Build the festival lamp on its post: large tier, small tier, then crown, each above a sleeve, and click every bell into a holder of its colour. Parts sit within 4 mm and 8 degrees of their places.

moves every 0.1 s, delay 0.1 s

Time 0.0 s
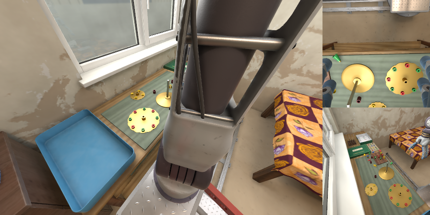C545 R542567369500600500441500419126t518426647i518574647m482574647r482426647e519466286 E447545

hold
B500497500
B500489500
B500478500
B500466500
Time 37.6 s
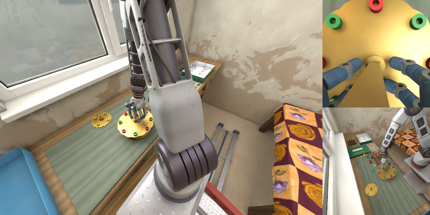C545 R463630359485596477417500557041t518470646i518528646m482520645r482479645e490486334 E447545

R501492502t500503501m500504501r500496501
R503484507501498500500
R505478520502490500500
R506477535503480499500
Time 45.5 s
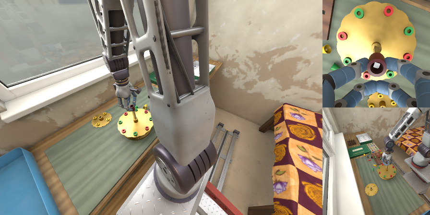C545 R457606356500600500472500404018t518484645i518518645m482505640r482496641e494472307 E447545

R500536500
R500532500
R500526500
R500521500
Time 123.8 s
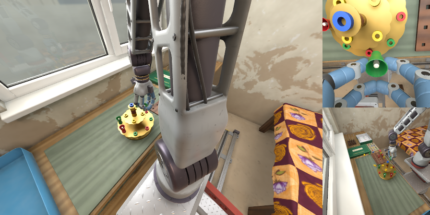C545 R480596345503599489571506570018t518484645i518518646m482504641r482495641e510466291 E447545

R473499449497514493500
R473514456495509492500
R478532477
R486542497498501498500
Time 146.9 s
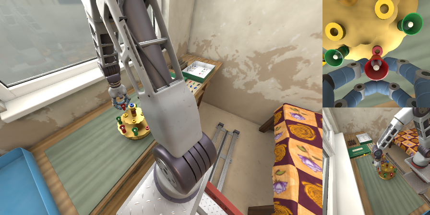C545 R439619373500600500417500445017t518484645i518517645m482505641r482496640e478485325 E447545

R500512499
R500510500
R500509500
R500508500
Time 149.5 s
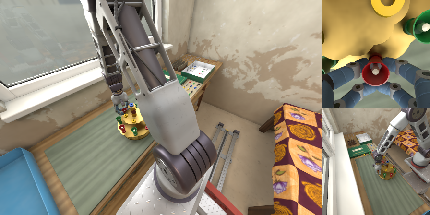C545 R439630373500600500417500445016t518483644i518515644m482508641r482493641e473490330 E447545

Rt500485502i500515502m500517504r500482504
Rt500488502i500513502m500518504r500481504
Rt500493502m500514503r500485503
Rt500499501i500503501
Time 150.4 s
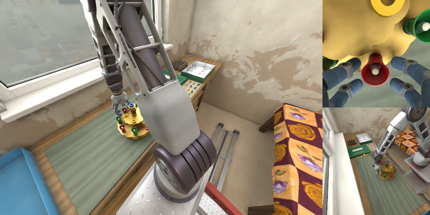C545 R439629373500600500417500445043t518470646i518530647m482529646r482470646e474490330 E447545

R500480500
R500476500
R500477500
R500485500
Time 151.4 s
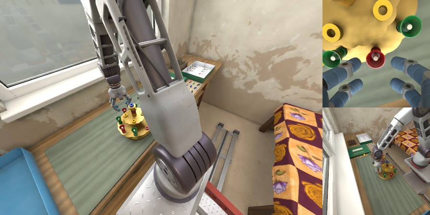C545 R439618373500600500417500445042t518471646i518529646m482529646r482471646e478484324 E447545

Rt500505500i500495500r500504500
Rt500505500i500495500m500496500r500504500
Rt500505500i500495500m500496500r500504500
Rt500505500i500495500m500496500r500504500
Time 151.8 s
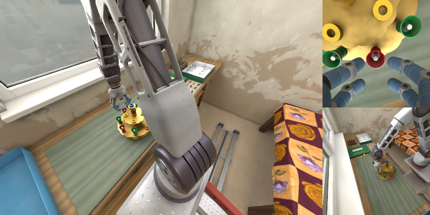C545 R439618373500600500417500445030t518478646i518523646m482524646r482475646e478484324 E447545

Rt500505500i500495500m500496500r500504500
Rt500504500i500495500m500496500r500504500
Rt500504500i500495500m500496500r500504500
Rt500504500i500495500m500496500r500504500
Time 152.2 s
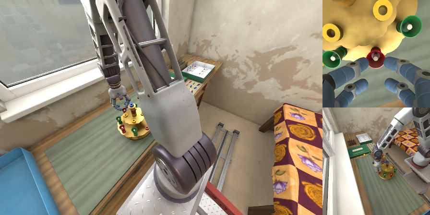C545 R439618373500600500417500445019t518483646i518518646m482520646r482479646e478484324 E447545

Rt500504500i500495500m500496500r500504500
Rt500504500i500495500m500496500r500504500
Rt500504500i500495500m500496500r500504500
Rt500504500i500495500m500496500r500504500
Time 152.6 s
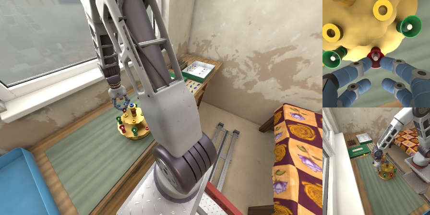C545 R439618373500600500417500445008t518488646i518512647m482515646r482484646e478484324 E447545

Rt500504500i500495500m500496500r500504500
Rt500504500i500495500m500496500r500504500
Rt500504500i500496500m500496500r500504500
Rt500504500i500497500m500496500r500504500
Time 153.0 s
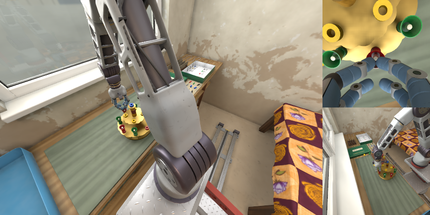C545 R439618373500600500417500445000t518493647i518507647m482511646r482489646e478484324 E447545

Rm500495500r500504500
Rm500495500r500504500
R500500499500499500500r500504500
Rt500505498i500492497m500496498r500504498
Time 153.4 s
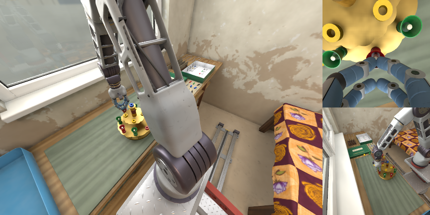C545 R439618373500600500417500445000t518494647i518507648m482506647r482492647e478484324 E447545

R500500499t500506498m500495498r500505498
Ri500492497
Rt500505498m500496498
hold
Rr500504498
Rt500504498i500493497
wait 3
R500504499t500504498
R500509499
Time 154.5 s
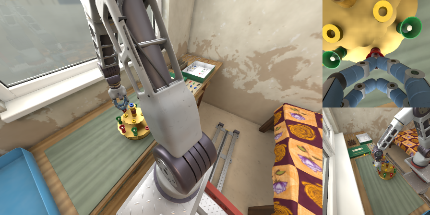C545 R439619372500600500417500444000t518495647i518507648m482506646r482493646e478484324 E447545

R500511500t500503498i500494497
R501509500
R501511500t500518489i500474484m500476485r500524486
R501512499t500531478i500457466m500459467r500541468
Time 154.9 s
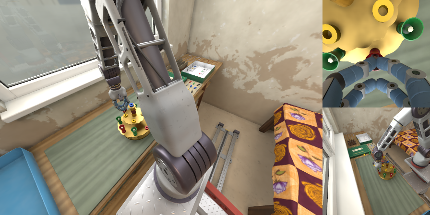C545 R439621372500600500417500444000t518495646i518506646m482505646r482494646e477486326 E447545

Rt500537470i500450452m500452453r500548454
Rm500453455r500547455
Rt500536472i500450454
hold
R502507499t500536472r500547456
R501496499
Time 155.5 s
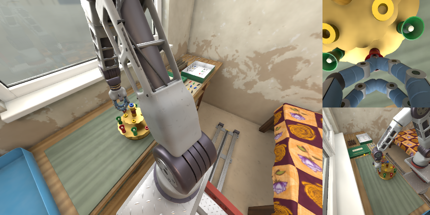C545 R438621372500600500417500444000t519497644i518506645m482504645r482495645e477486326 E447545

R504484501t500536473i500450455m500454457r500546457
R518474507501502500500t500524483i500462471m500465472r500535472
R534471515501504500500t500497497i500492493m500495494r500505494
R548476521500506500500t500478501i500518500m500520501r500481501
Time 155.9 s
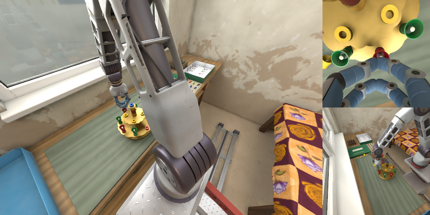C545 R445612375500600500416500446000t519495645i518505645m482504645r482495645e484481323 E447545

R556482524500507500500t500477502i500522501m500523502r500478502
R560489526500508500500
R560493525500508500500
R560500526500509499500
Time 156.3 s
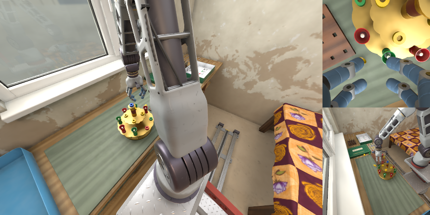C545 R466607384499600500411500454035t519474646i518524646m482525646r482475646e494478323 E447545

R561505525500509499500
R560512526500509499500
R559515525501509499500
R557520525501509499500
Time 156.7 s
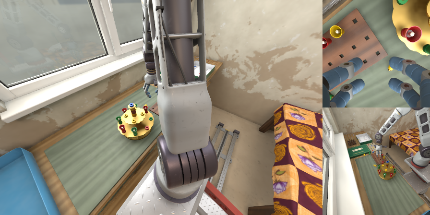C545 R493611396500600500405500467038t519473647i518527646m482527647r482473646e506481332 E447545

R557523524501509500500
R556527523500508500500
R554529523500507499500
R551529521500507499500
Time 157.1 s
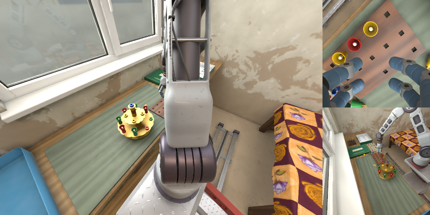C545 R516621406500600500402500479038t519473647i518527646m482527647r482473646e517488344 E447545

R546526519501506499500
R535520515501504500500
R523514510
R511506505500501499500
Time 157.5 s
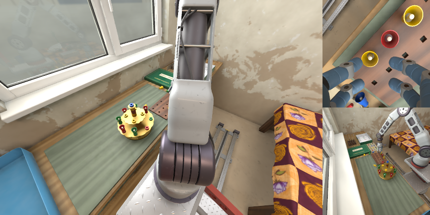C545 R531630413499600500401499484038t519473647i518527646m482527647r482473646e525496352 E447545

hold
R500500500
hold
R500501500
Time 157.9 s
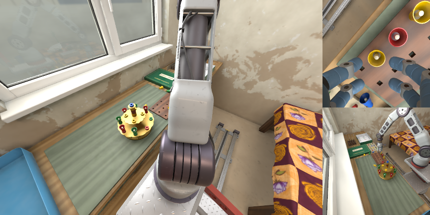C545 R532631413501600500401501485038t519473647i518527646m482527647r482473646e525496352 E447545

R499504500
R499510500
R499517501500500501500
R500521501t500502500i500499500m500498500r500501500
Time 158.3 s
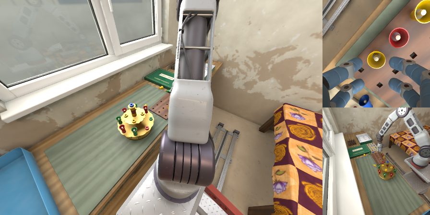C545 R532634413500600500401500485038t519473647i518527646m482527647r482473646e525498354 E447545

R500519501t500505500i500496500m500495500r500505500
R500512500t500508500i500492500m500491500r500508500
R500506501t500510500i500489500m500489500r500511500
Rt500505499i500494499m500493499r500506499
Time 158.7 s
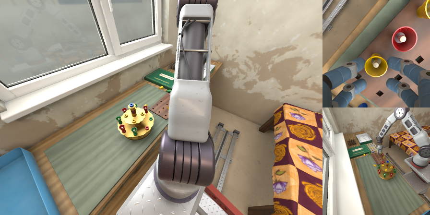C545 R532640414500600500401500485025t519480647i518521646m482520647r482480647e526502357 E447545

Rt500517493i500476490m500475489r500525489
Rt500531483i500458474m500460474r500540474
Rt500539474i500449460m500454462r500546462
Rt500538475i500450462m500464470r500536471
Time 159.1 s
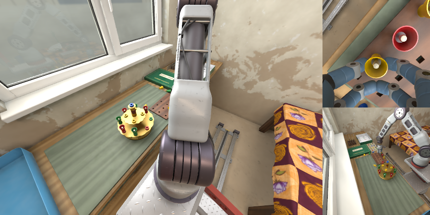C545 R532640414500600500401500485018t519484645i518518645m482504640r482495640e526502357 E447545

Rt500538475i500449461m500463470r500537471
Rt500537476
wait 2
R500492500
R499482499500502500500
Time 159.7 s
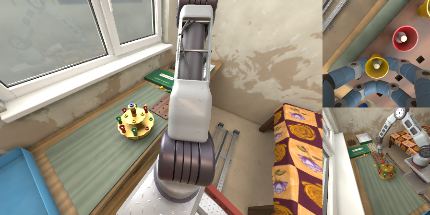C545 R532639414500600500401500485018t519484645i518518645m482504640r482495640e526501357 E447545

R493469494500506500500
R485462486500510500500
R475459477500514500500
R468464470500517500500
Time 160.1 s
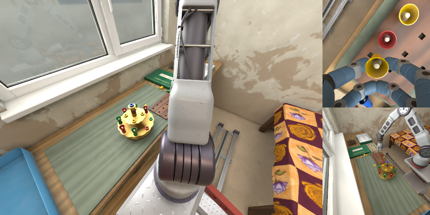C545 R527625409500600501400500498018t519484645i518518645m482504640r482495640e522491346 E447545

R463470465499519500500
R461475463499521500500
R460478462499522500500
R459480461500522500500
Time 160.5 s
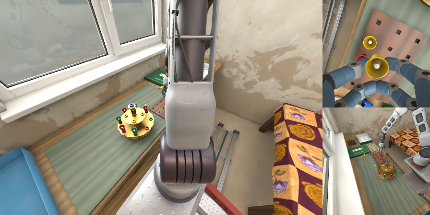C545 R511614394500600500404500526018t519484645i518518645m482504640r482495640e514480331 E447545

R459480461500522500500
R459480461499522501500
R459480461499521501500
R458481461499520501500
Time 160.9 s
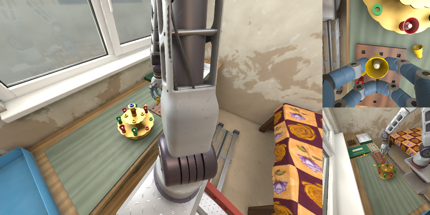C545 R494606377500600501416500554018t519484645i518518645m482504640r482495640e508473315 E447545

R460481462499517500500
R464483466499515500500
R472487475500510501500
R481492483500506501500
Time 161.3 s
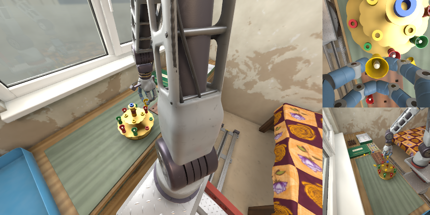C545 R480599363500600500429500571018t519484645i518518645m482504640r482495640e506469302 E447545

R491496492
hold
hold
R499507499
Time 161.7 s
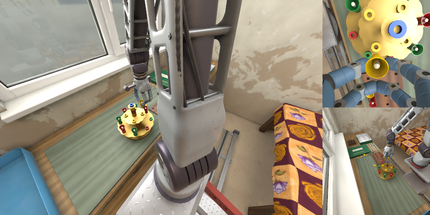C545 R478598361500600500431500572018t519484645i518518645m482504640r482495640e506468300 E447545

R497514497
R496517496i500448460
R497515496
R498513498
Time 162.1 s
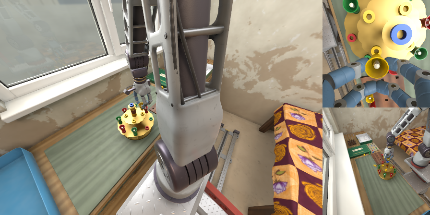C545 R477603360500600500431500572018t519484645i518518645m482504640r482495640e504469303 E447545

R499511500
R500510500
R500510500
R500508499
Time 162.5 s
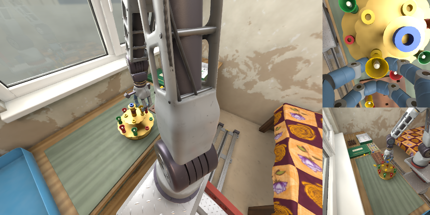C545 R476608360500600500431500572018t519484645i518518645m482504640r482495640e502471308 E447545

R500505500
R500502500
hold
hold
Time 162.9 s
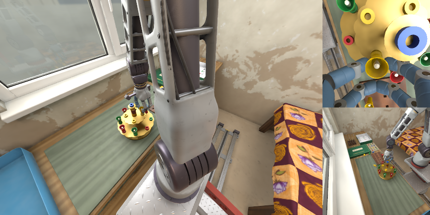C545 R476609360500600500431500572018t519484645i518518645m482504640r482495640e502471309 E447545

R500505500
R500509500
R500511500
R500510500
R500511500
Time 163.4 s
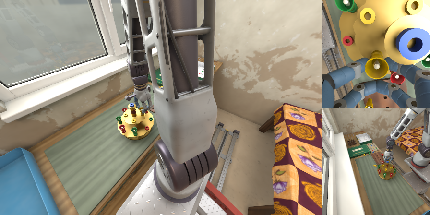C545 R476611360499600500430499572017t519484645i518518645m482504640r482495640e501472311 E447545

R500511500i500449463
hold
hold
R500505501t500530483i500459475m500470479r500530479
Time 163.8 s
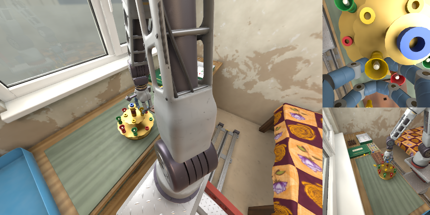C545 R476612360498600500430499572017t519484645i518517644m482504640r482495640e501472311 E447545

R500500502t500511496i500484495m500489495r500511495
R500500502t500500499i500499500m500499500r500501500
Rt500500499i500500501m500500499r500500499
R500501501t500501499i500501500m500500499r500500499
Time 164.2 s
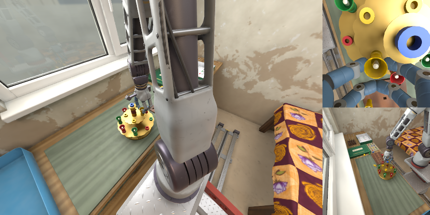C545 R476611360499600500430500572021t519481645i518518645m482506642r482494642e501472311 E447545

Rt500501500m500500499r500500499
Rt500499500i500502499m500502500r500498500
Rt500493501i500507500m500510502r500490502
Rt500490501i500510501m500516504r500485504
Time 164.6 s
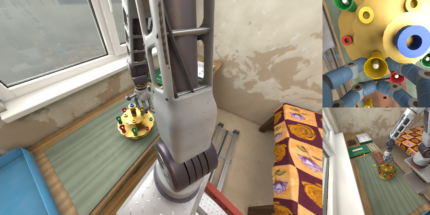C545 R476611360500600500430500572024t519480645i518520645m482508641r482492641e501472311 E447545

Ri500508501m500516504r500484504
Rt500497501i500503501m500512503r500488503
R500499500m500507502r500493502
R500493500i500499501m500504501r500496501
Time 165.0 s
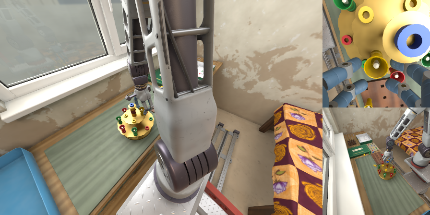C545 R476611360500600500431500572041t519471646i518528646m482523645r482477645e501472311 E447545

R503487502500501500500
R514487510501504499500
R527492519501508498500
R538503527502511497500
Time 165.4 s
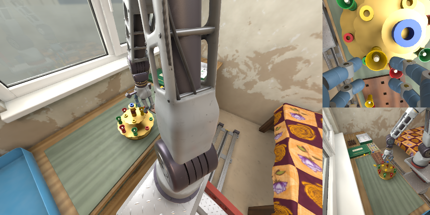C545 R480607363501600501433500574039t519472646i518528647m482527646r482473646e504471309 E447545

R543513531503514496500
R544520532503516495500
R544522531503517495500
R544523531503517494500
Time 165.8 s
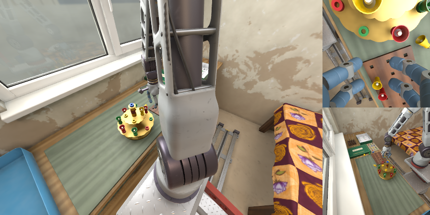C545 R497612376506600503449500586039t519472646i518527647m482527646r482473646e507475320 E447545

R544523531503517494500
R543523531503517494500
R542522531502516494500
R539521530501513495500
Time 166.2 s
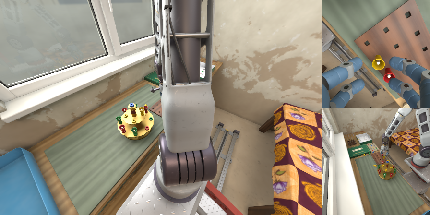C545 R513620387513599504469500595039t519472646i518527647m482527646r482473646e510480331 E447545

R535519527501511495500
R527515520501508497500
R517510513501504498500
R509504506
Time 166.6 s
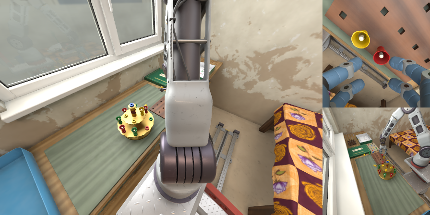C545 R527628397520598502484501599039t519472646i518527647m482527646r482473646e516488343 E447545

hold
hold
R499500500
hold
